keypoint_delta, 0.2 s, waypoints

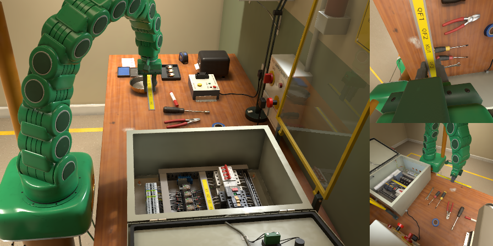R -110 769 1364, 0 100 1, 99 0 14, 24. Camera 1007, 3 57 82, 100 -5 0

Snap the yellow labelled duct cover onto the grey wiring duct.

R535473465524501500477501493
